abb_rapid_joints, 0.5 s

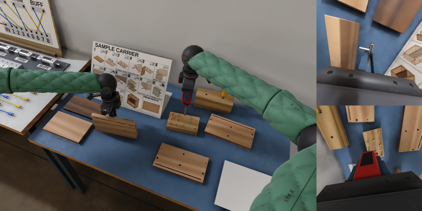R joints 87 30 -96 87 88 -81 -41, 869 -79 189, 0 1 -100, -99 -14 0, 42. L joints 73 49 -93 106 76 -78 155, 722 234 62, -3 -1 -100, 99 12 -4, 11. Torso joints 755. Base. Camera 181 -216 931, 60 24 -76, 37 -93 0
T_ROB_R: MoveAbsJ [87.1,29.6,-96.2,86.5,87.9,-81.4,-40.7], vmax, fine, tool0;
T_ROB_R: g_MoveTo 41.8;
T_ROB_L: MoveAbsJ [72.9,49.5,-92.8,105.9,76.2,-78.3,155.0], vmax, fine, tool0;
T_ROB_L: g_MoveTo 10.9;
Set_torso [754.6];
Set_base [0.0,0.0,0.0];

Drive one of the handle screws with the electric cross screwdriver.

T_ROB_R: MoveAbsJ [88.8,29.9,-96.1,87.1,89.2,-82.4,-40.5], vmax, fine, tool0;
T_ROB_R: g_MoveTo 31.8;
T_ROB_L: MoveAbsJ [72.9,49.6,-92.8,106.1,76.2,-78.3,155.1], vmax, fine, tool0;
T_ROB_L: g_MoveTo 0.0;
